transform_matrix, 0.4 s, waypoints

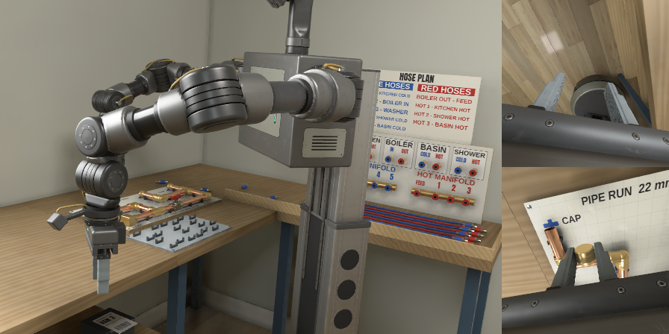R 469 -482 81, 0 0 -100, -79 -62 0, 27. L 579 278 92, 0 0 -100, 2 -100 0, 60. Base. Camera 697 1273 542, -38 -90 -20, -92 38 7
right matrix: 0.619 -0.785 0.000 0.469 -0.785 -0.619 0.002 -0.482 -0.001 -0.002 -1.000 0.081; gripper: 0.027
left matrix: 1.000 0.022 0.003 0.579 0.022 -1.000 0.000 0.278 0.003 0.000 -1.000 0.092; gripper: 0.060
base: 0.000 0.000 0.000

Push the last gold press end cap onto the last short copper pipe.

right matrix: 0.598 -0.802 0.005 0.538 -0.802 -0.598 0.001 -0.480 0.002 -0.005 -1.000 0.053; gripper: 0.000
left matrix: 1.000 0.022 0.001 0.579 0.022 -1.000 0.000 0.278 0.001 0.000 -1.000 0.092
